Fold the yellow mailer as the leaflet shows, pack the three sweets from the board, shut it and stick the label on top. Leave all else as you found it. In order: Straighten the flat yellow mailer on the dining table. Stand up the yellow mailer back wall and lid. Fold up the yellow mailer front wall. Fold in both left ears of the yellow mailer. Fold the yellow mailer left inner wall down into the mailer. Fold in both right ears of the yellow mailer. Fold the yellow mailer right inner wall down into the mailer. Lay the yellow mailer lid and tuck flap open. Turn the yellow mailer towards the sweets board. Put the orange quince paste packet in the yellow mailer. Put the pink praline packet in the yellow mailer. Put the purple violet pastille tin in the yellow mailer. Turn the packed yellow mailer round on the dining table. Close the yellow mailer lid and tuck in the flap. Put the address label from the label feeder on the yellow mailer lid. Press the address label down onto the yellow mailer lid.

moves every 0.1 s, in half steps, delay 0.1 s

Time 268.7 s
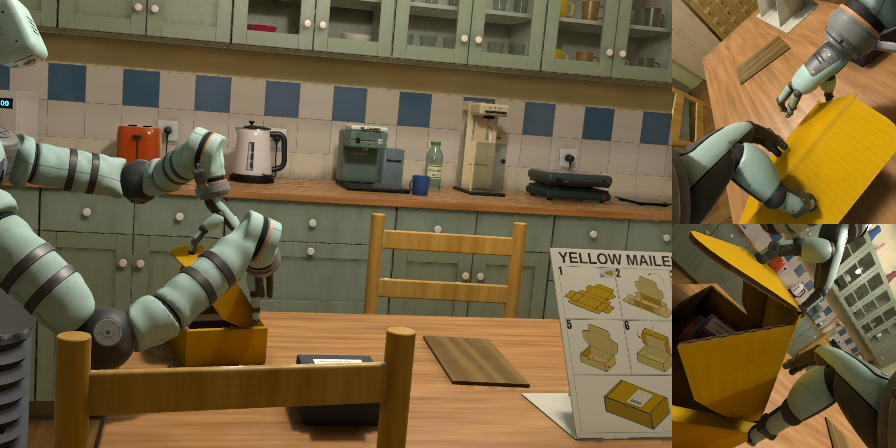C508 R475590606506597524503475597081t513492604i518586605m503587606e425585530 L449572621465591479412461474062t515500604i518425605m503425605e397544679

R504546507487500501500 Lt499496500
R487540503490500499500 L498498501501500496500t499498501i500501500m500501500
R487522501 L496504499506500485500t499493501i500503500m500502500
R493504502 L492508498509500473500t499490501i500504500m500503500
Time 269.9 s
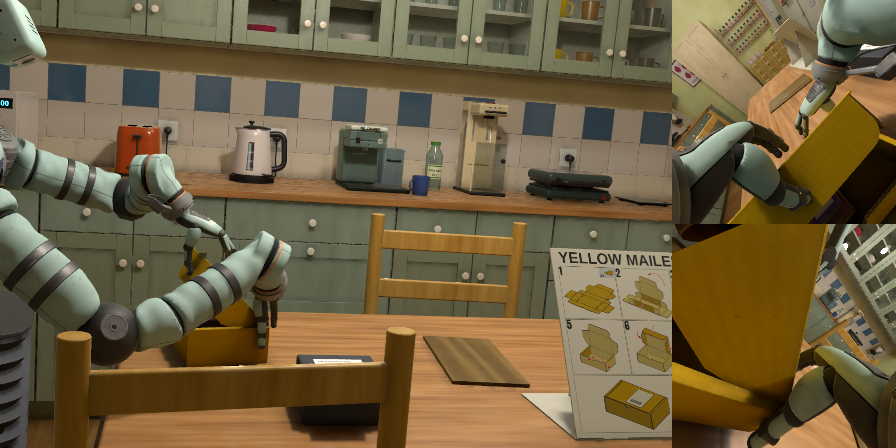C508 R477602607504599514503486599081t512489603i518589604m503589606e425585533 L447577620512599494404510472053t513494605i518429605m503428605e392555683

Rt504502501 L494518499511502466500i500502500
L492518498509500465500t500493500i500503500m500503500
Rt501500500 L490516498509500465500i500504500m500503500
Rt500501500 L492516500508502469500t500495499i500505499m500504499
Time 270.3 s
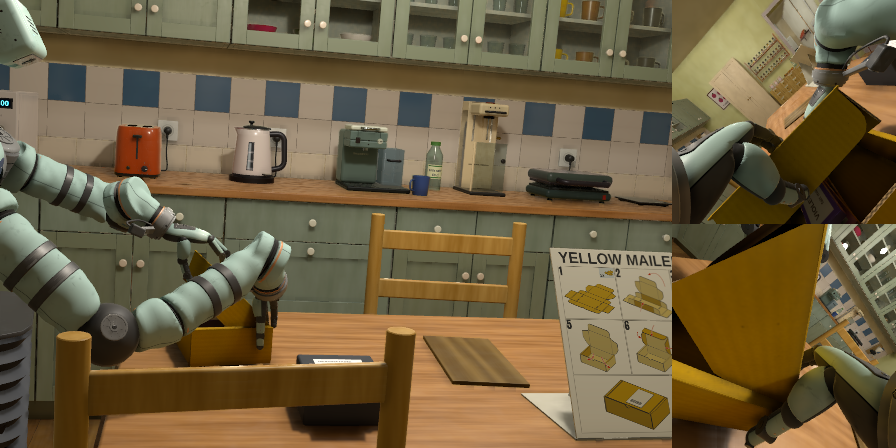C508 R477602608504599514503486599081t515490604i518589604m503589606e425585533 L447581620537593501410536475046t513489605i518431605m503430605e389562684

L494512500505502481500t501495499i500505499
Rt499500500 Lm500503500
Rt499499500 Lt500496500m500502500
L498500500500500498500i500504500
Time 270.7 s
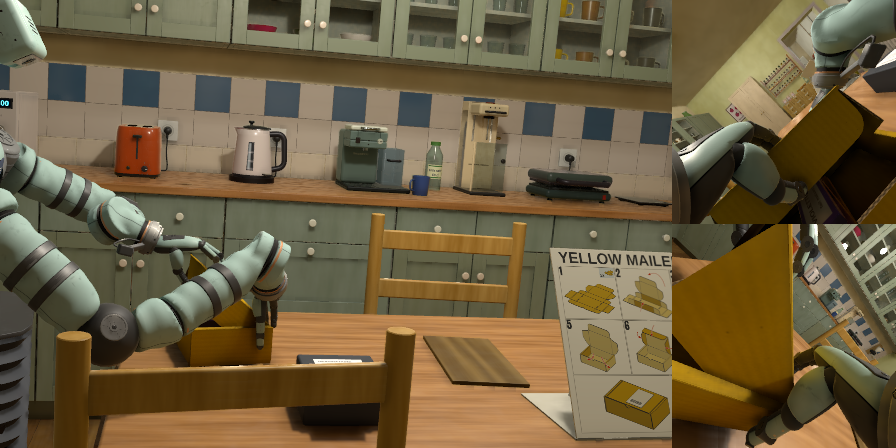C508 R477602608504599514503486599081t514491604i518589604m503589606e425585533 L446583620550586504416550477041t513487604i518433605m503433605e386565685

hold
Rt500500499
hold
hold
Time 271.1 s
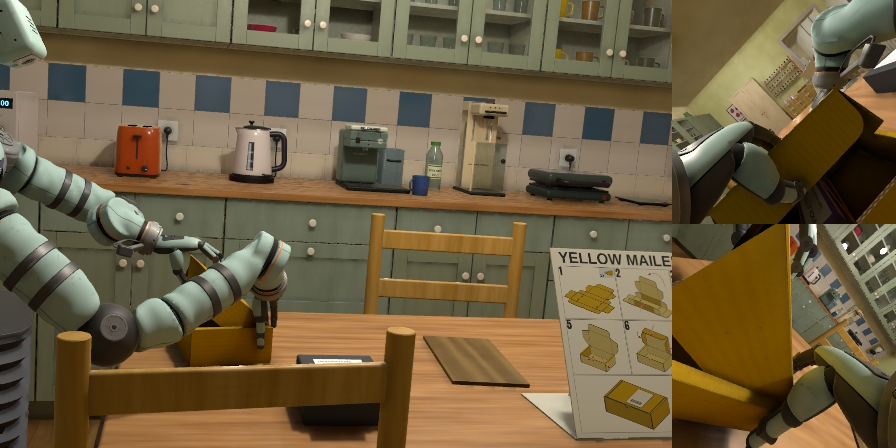C508 R477602608504599514503486599081t513489603i518589604m503589606e425585533 L446583620551586504417550477041t513486604i518433605m503433605e386565685

R498498501t499500500
hold
Lt501495500i500506500m500504500
hold
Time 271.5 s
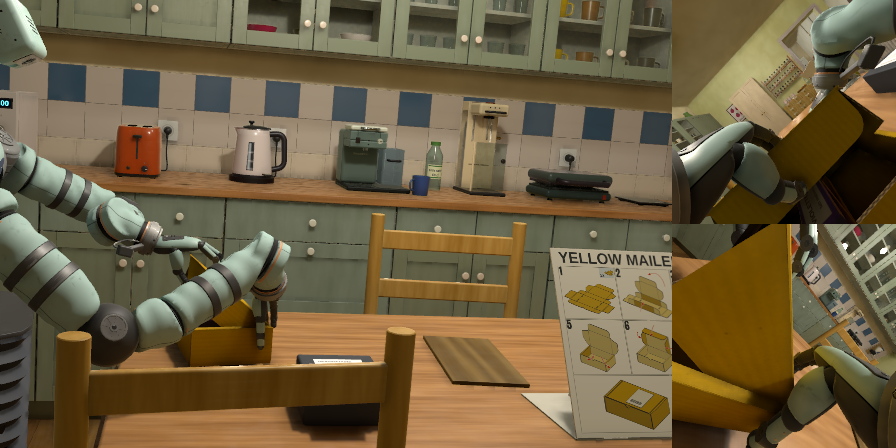C508 R477602608504599514503486599081t513490603i518589604m503589606e425585533 L446583620551586504417550477041t513486604i518433605m503433605e386565685

hold
Lt501494499
Lm500502499
hold
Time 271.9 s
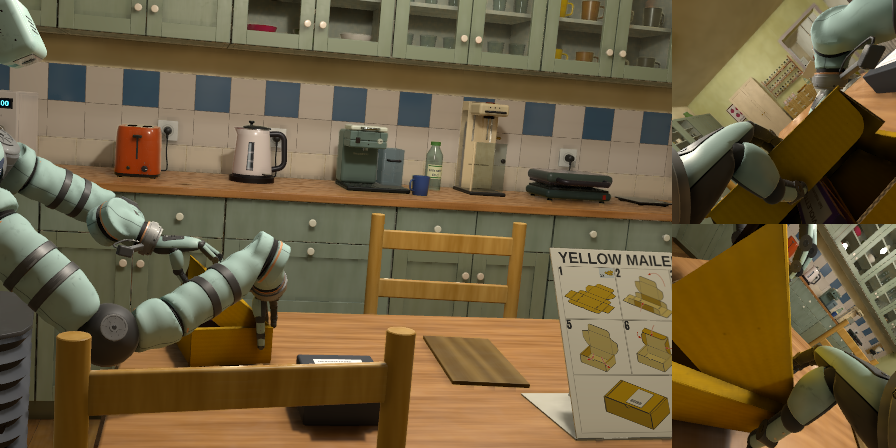C508 R477602608504599514503486599081t512490603i518589604m503589606e425585533 L446583620551586505417551477039t513486604i518434606m503435605e386565685

hold
hold
hold
hold
hold
hold
hold
hold
hold
hold
hold
hold
hold
hold
hold
hold
hold
hold
Li499505499
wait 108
L493504488501492496500
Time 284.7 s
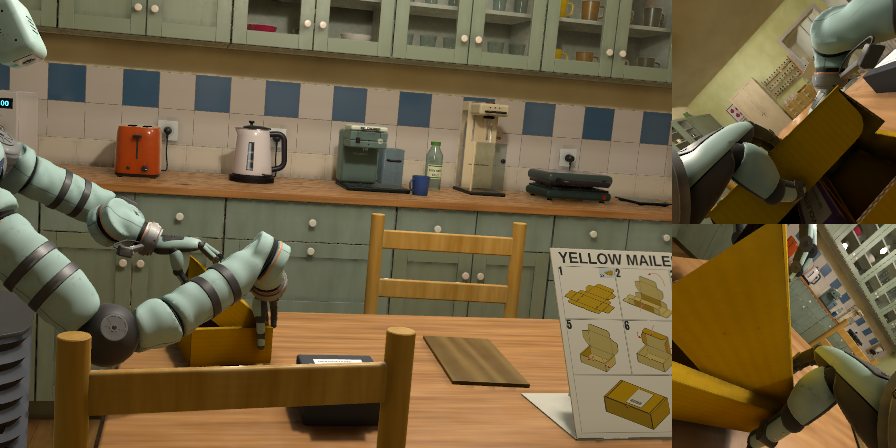C508 R477602608504599514503486599081t512490603i518589604m503589606e425585533 L446583620551586505417551477039t513486604i517435605m503435605e386565685

L487512478502486492500t501496500i500504500
L485518480503490486500t500499500i500501500m500501500e502530469
Rt501500500 L483524487506496483500t501500500e497516487
L486524492t500499500i500501500m500501500
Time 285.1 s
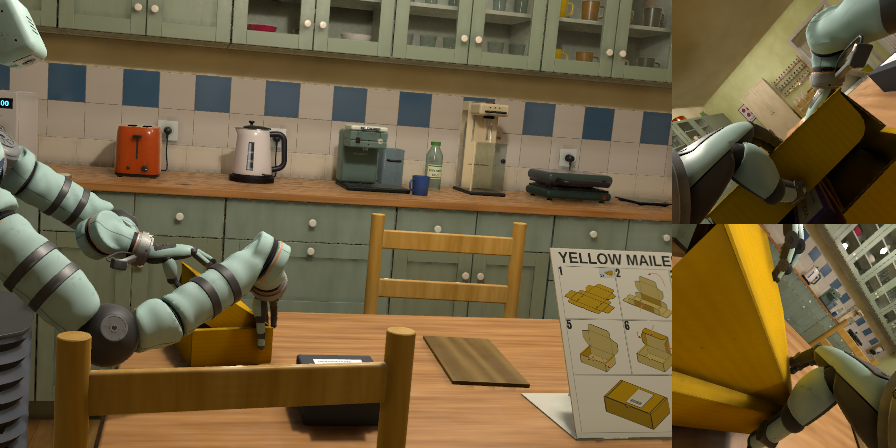C508 R477602608504599514503486599081t512490603i518589604m503589606e425585533 L444586617557582510423557473040t512486604i517434605m503434605e386572679

L489520495500500502500t500496500i501503500
L491516496494500515500t501491500i501505500m500503500
L495510497491500527500t501491499
Rt501500500 L497506497490500532500e503502497
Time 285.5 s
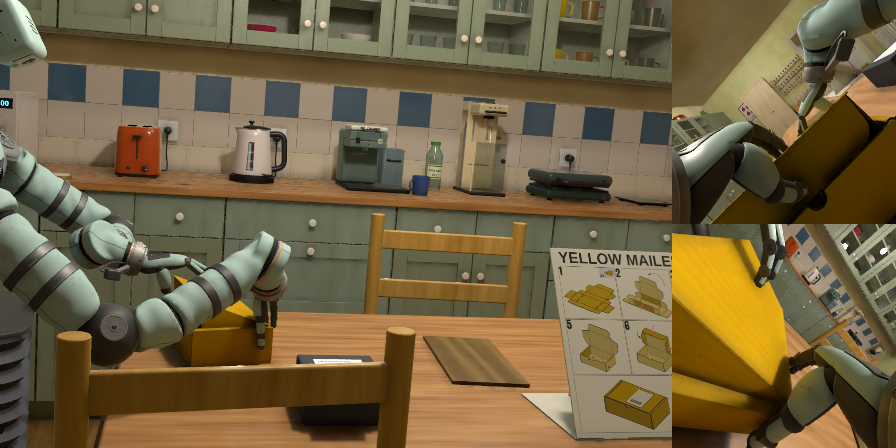C508 R477602608504599514503486599081t512490603i518589604m503589606e425585533 L442590616553584509420553472040t513486605i518434605m503433605e385575678

L497506497487498534500t500495500i500503500
L496502499487498534500t500499500i499500500m500501500
Rt501501500 L498500500487500534500t500501500i500498500m500501500e505496495
L498500500488500532500t500501500m500500499
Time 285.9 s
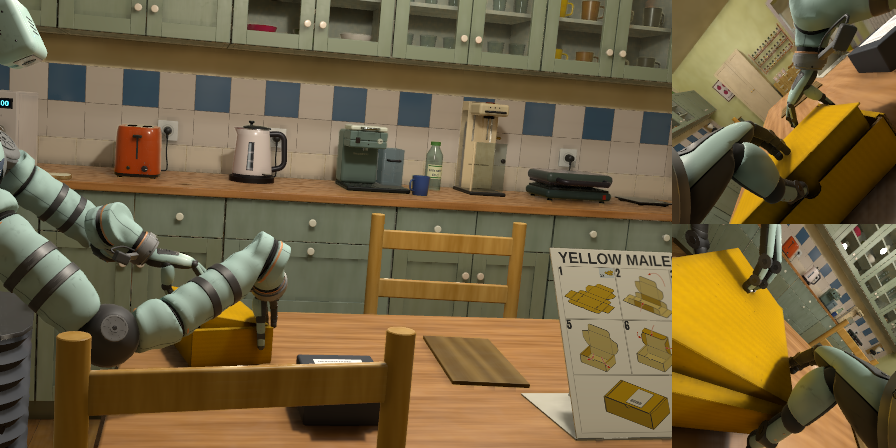C508 R477602608504599514503486599081t513490603i518589604m503589606e425585533 L440592615530595502410529467041t513487605i517435606m503432605e385577676

Rt501502500 L498498500488500532500t500499500m500501500
Rt501502500 L496498499487500534500t500501500i500498500m500501500
Rt502503501 L496500499488498532500m500501500
L496504499488498530500m500501500
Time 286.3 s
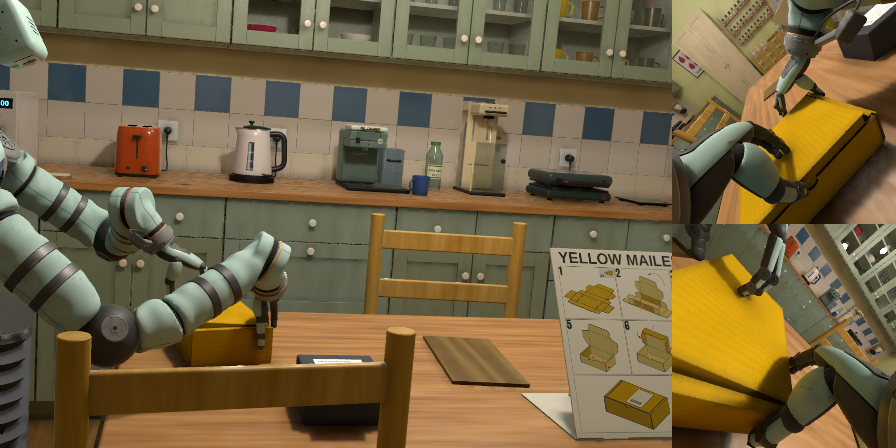C508 R477602608504599514503486599081t513492603i518589604m503589606e425585533 L440592615505600493406503466044t513488605i518433606m503430605e386576674

Rt501502500 L498508500489500526500
L498508501492500516500
L498502501
L498500501500500502500m500502501
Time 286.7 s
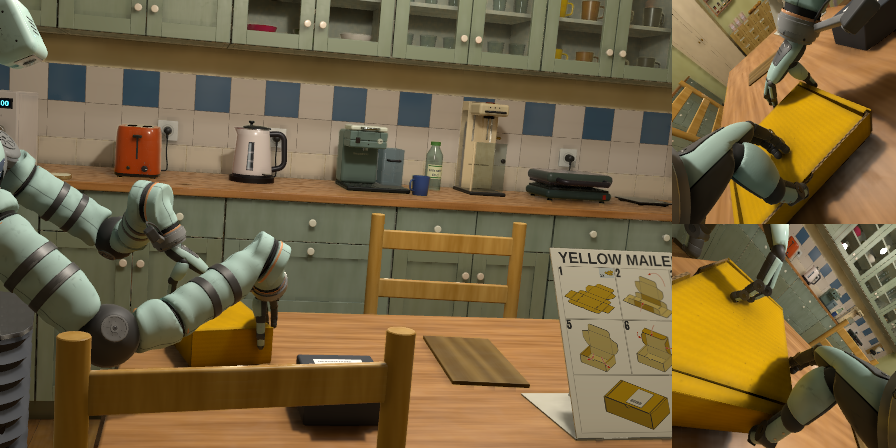C508 R477602608504599514503486599081t514493603i518589604m503589606e425585533 L439594614490599486407486466045t513488605i518432606m503430605e388575673

hold
hold
hold
hold
Rt500501500
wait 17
Lm499501501
hold
hold
hold
hold
hold
Lm500501501
hold
hold
hold
hold
hold
hold
hold
Lm500501500
hold
hold
hold
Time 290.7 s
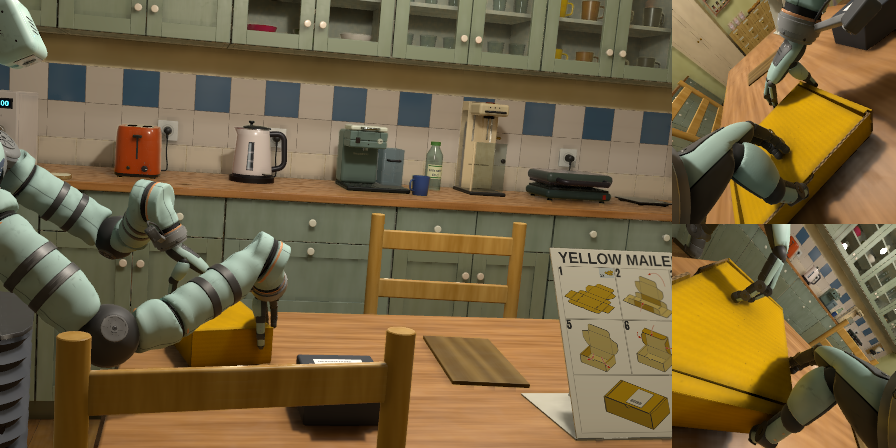C508 R477602608504599514503486599081t513494603i518589604m503589606e425585533 L440593614490599486407485466044t513488605i518432606m503431605e388574673

hold
hold
hold
hold
Lm499501501
hold
hold
hold
hold
hold
hold
Lm500501500
hold
hold
hold
Rt499500500
hold
hold
hold
Rt500501500
hold
Rt501500500
hold
hold
hold
Lm499500501
hold
hold
hold
hold
hold
Lm500500501
hold
hold
Rt501501501
hold
Rt501501500
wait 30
Lm500499500
hold
hold
hold
hold
Lm500500501
hold
hold
hold
hold
hold
hold
Lm500499502
hold
hold
Lm499499501
hold
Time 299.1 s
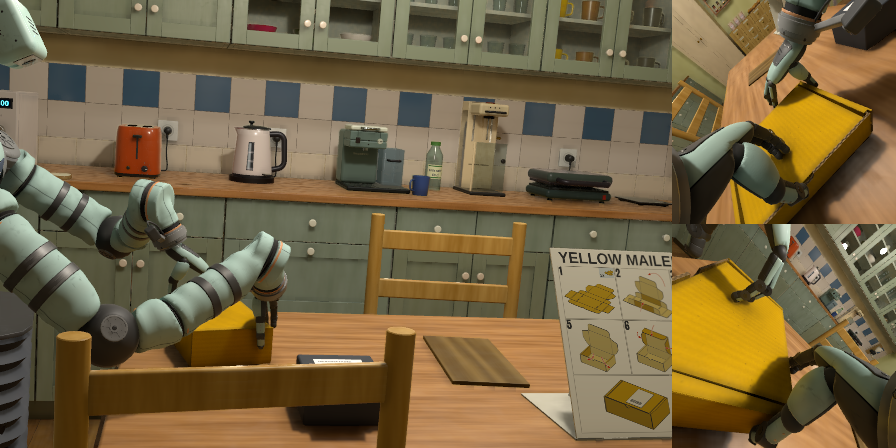C508 R477602608504599514503486599081t513494603i518589604m503589606e425585533 L439593614490599486407485466044t513488605i518432606m503431606e388574673

hold
hold
Lm500499500
hold
hold
hold
hold
hold
hold
hold
hold
hold
hold
hold
hold
hold
hold
hold
Rt500501500
Rt500501500
Rt499500500
Rt499500500
Rt501500500
Rt501500500
hold
Lm500499501
hold
hold
hold
hold
Lm499499501
hold
hold
hold
hold
hold
hold
hold
hold
hold
hold
Lm500500501
hold
hold
hold
hold
Lm500499501
hold
hold
hold
hold
hold
hold
hold
Rt501500500
hold
hold
hold
hold
hold
hold
Lm499499501
hold
Rt501501500
hold
hold
hold
hold
hold
hold
hold
Lm500499500
hold
hold
Lm500499501
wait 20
Lm500499502
hold
hold
hold
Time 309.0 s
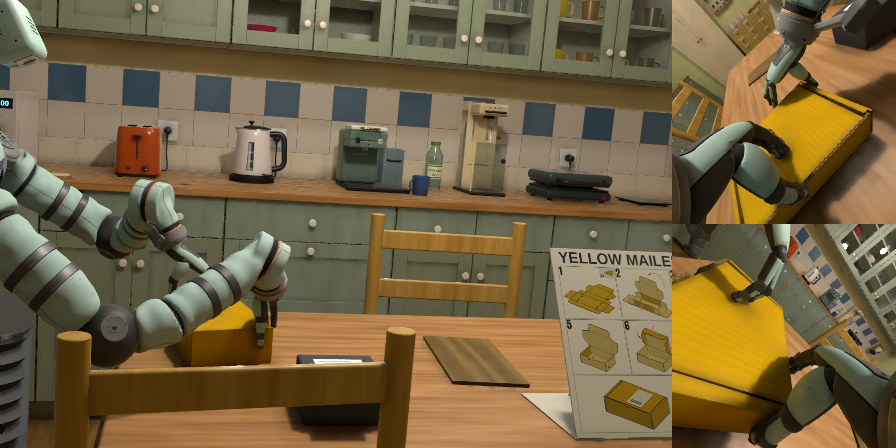C508 R477602608504599514503486599081t514494602i518589604m503589606e425585533 L439593615490599486407485466044t513488605i518432606m503431606e388574673

hold
hold
Lm499499500
hold
hold
hold
Rt500501500
hold
hold
hold
Lm500499501
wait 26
Lm500499500
hold
hold
Lm500499501
hold
hold
hold
hold
hold
hold
hold
hold
hold
hold
hold
Lm500499502
hold
hold
hold
hold
hold
Lm499499500
hold
hold
hold
R507476496 L498476501500502500500
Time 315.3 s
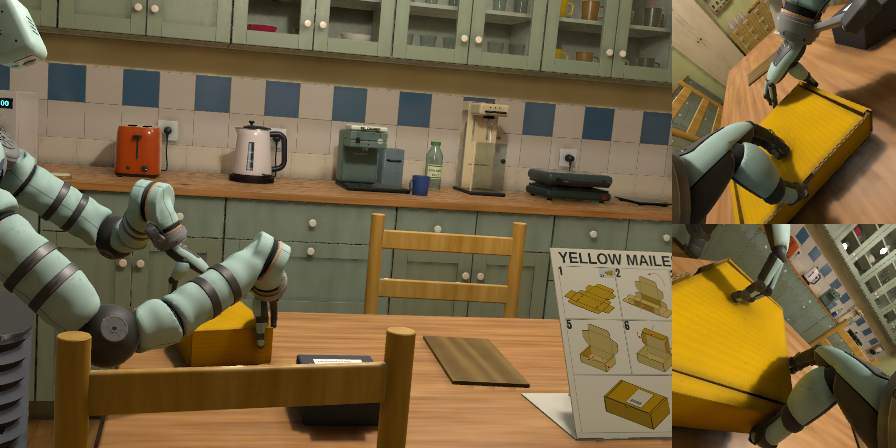C508 R477602608504599514503486599081t514494602i518589604m503589606e425585533 L439594614489599486407485466044t513488605i518432606m503431605e388574673

R515456489e517478504 L499452504500504500500
R511444488t499497501e520474503 L504458509500512498500m501502500
R503440486500502500500t499500503i500497501m500497500e520474495 L509476513501522496500i500501500m501503500
R505452474502508499500t499497501i500499500m500499499e509488482 L512486518501528494500
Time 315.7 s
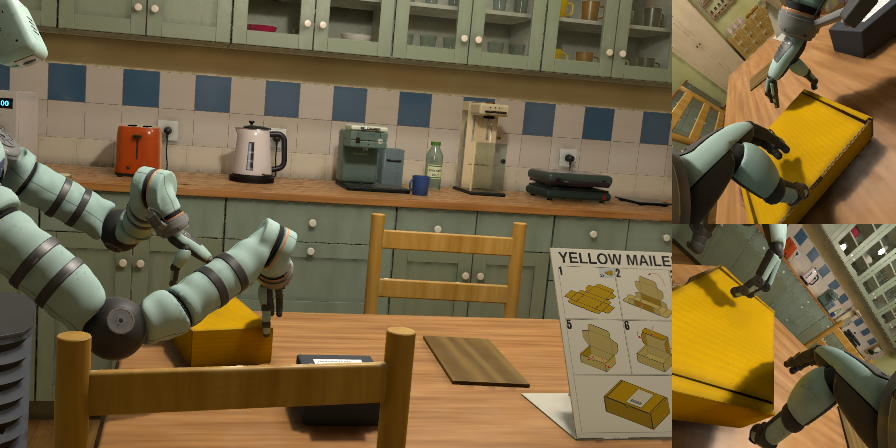C508 R479594606504599514503486599081t514494602i518589604m503589606e428582533 L440587615489599487406486470045t513488605i518432606m502430606e390570674

R506472460507514496500t500501501i500497501m500497500 L515490522501532494500t500499500m500502500
R511484443510522492500 L517492523501534494500
R514488429512528493500t500503500i500497500m500497500 L517490521502534492500i500501500
R514490423515528491500t500505501i500497501m500499500 L515490520504534493500m500501500
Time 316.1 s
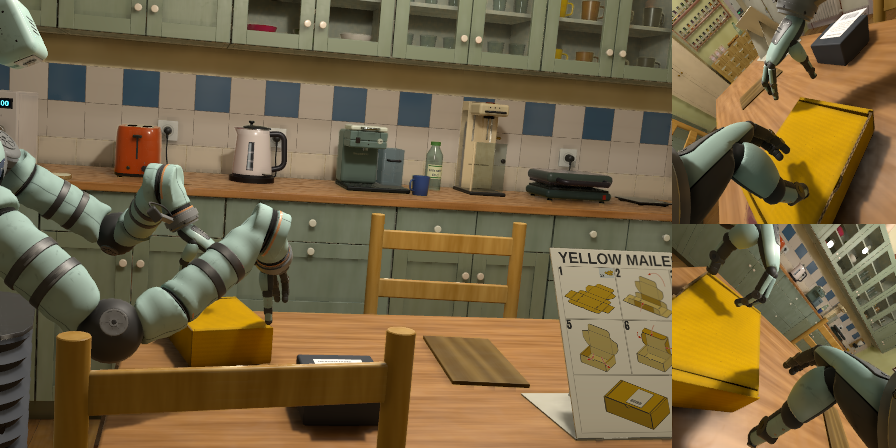C508 R481587597509598518514481597081t513492604i518586605m503586605e427582525 L444585620490599491401490494043t513488605i518433606m503433606e387573677

R514490421515528491500t500511502i500494501m500497500e460530457 L515492522503532495500
R514492423513530491500t500502500i500497500m500496500 L515492522501532494500t500495499i500503499m500502499
R513492425513530491500t500508501i500495501m500497500 L517492523501534494500t500500499i500501500m500501500
R513492425515530491500t500498499i500502499 L517492523501534494500t500496500i500503500m500502500
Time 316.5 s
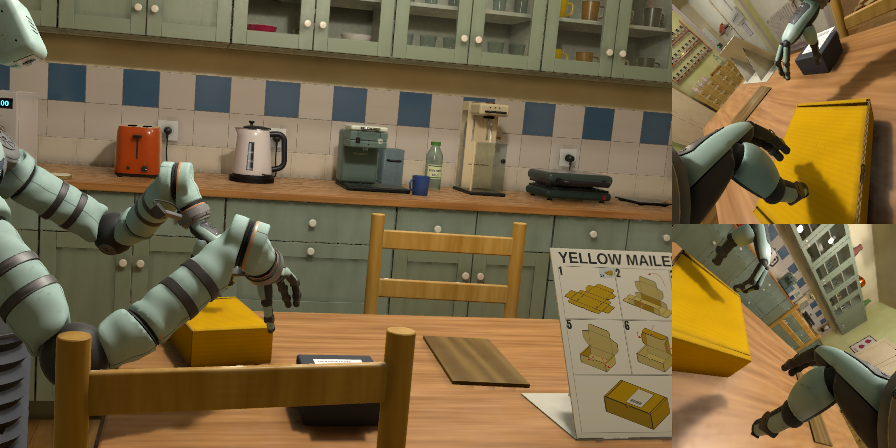C508 R485585580521594526533468589069t513500605i518580606m503583605e418589514 L448584625493600495402494519040t513487605i518434605m503434605e384574680

R514490423515530491500t500502499i500498499m500495500e458526477 L515492522502534492500t499500500i500500501m501500500
R514490423513530491500i500499499e460524486 L515492522504534493500m500501500
R513492425513530491500t500503500i500497500m500495500e462522488 L515492522503534495500t500501500m500501500
R513492425513530491500t499503500i500496500m500496500e463520491 L515490522501534494500i500500499
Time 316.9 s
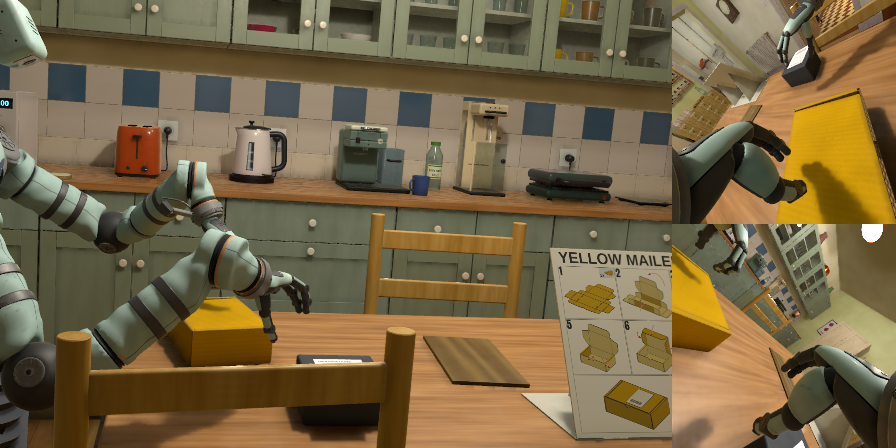C508 R489584563534589530550456575064t513502605i518579605m503579605e408594507 L452583630497600498410498544037t512485604i518436606m504435605e383573683

R513490425513530491500t500508500i500495500e466518495 L517492523501534494500t501500500i500501499m500501500
R513490427515530491500t500502500i500499500e469516498 L517492523501534494500
R513492427515530491500t500504500i500496500m500495500e472516503 L514492524502534492500
R515490425513530489500i500496500m500495500e476516506 L514492524504532493500t500496500i500502500m500502500
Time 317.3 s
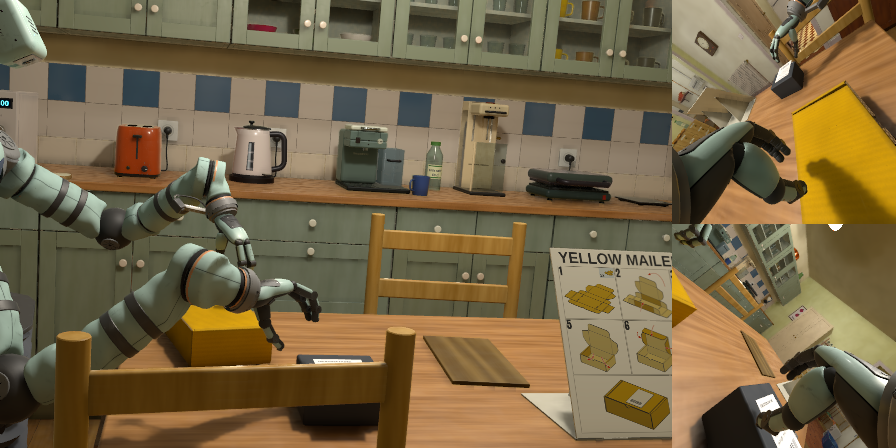C508 R493582546546583530562445556055t513507605i517575605m503575605e400598505 L457581635501600499425501566036t513485604i518436605m503436605e384571683

R515490425513530489500t500504500m500495500e481514510 L517490523503532495500t500499500i500501500m500501500
R513492425513530491500t500504500i500496500m500496500e484512513 L517492523503534495500t500496500i500502500m500502500
R511490433512528493500t500502500i500499500m500499500 L515492522501534494500t499500500m500501500
R506492460507518496500t500512498i500492499m500496499 L513490522501532494500
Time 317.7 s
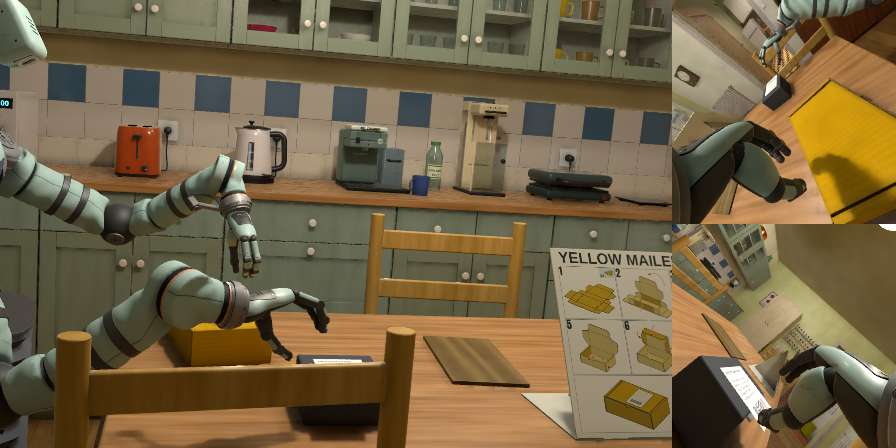C508 R497581528559576527568436535048t513510605i517570605m503569605e395601506 L461580640505600501444502583033t513483604i518438605m503438605e386568683

R501496488t500501500i500499500m500499500 L513492522503530495500
R500496500500502498500t501511498i500492499m500495499 L509494515503520495500t500501500i500499500
Rt500495500i500501500m500500501
hold
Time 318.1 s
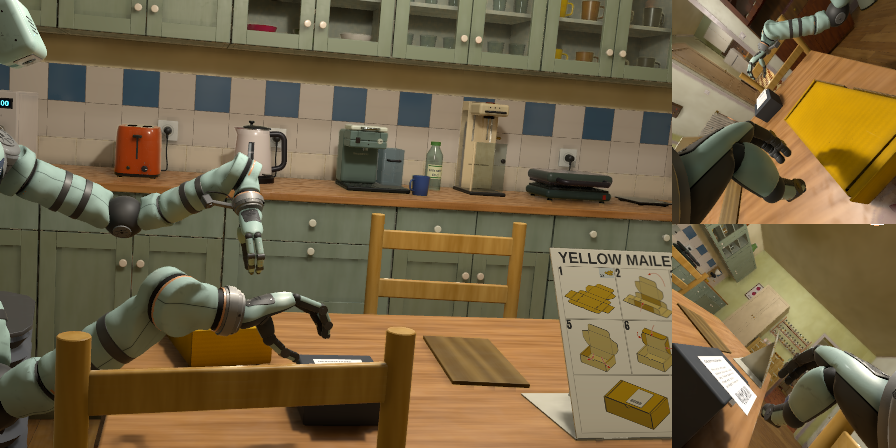C508 R498580523562574525569433527038t513516604i517566605m503567605e394602507 L464579644509600500464503593032t512483604i518439605m503438605e389564681

Rt499493501
Rm500501500
hold
hold
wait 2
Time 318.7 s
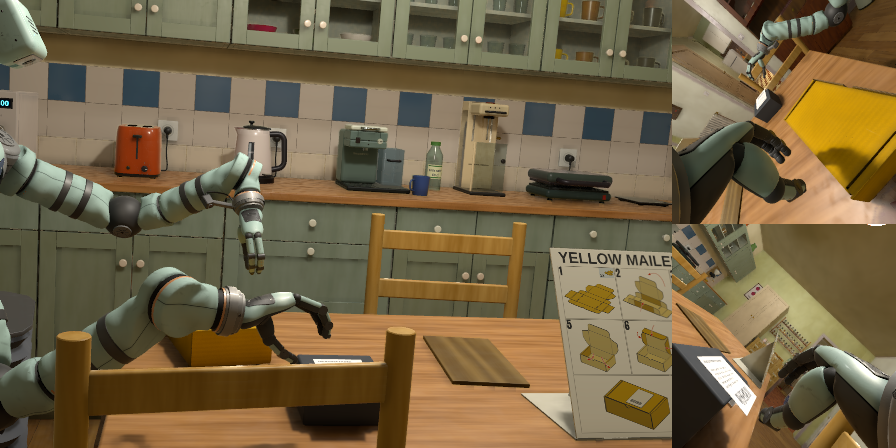C508 R498580523563574525569433527043t513511604i517567605m503567605e394602507 L464579644510600501464503593033t512484604i518438605m503438605e389564681

R497494503
L497496503
R498496501
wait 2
R500520502505500487500t500503500i500499500m500499500 L496498499
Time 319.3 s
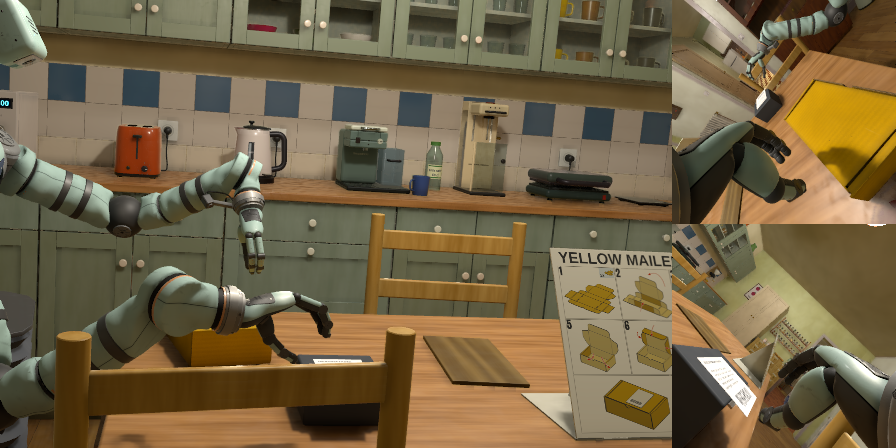C508 R498580523563574525569433527043t513511604i517567605m503567605e394602507 L464579645510600501464503593033t512484604i518438605m503438605e389564682

R503544505511498474500t500507499i500496500m500497499
R503554505512498470500t500505500m500495500e463522530
R505552505512500470500t500504500m500498500e472518528 L498496501
R507542504508502475500t500500501m500499500e488510524
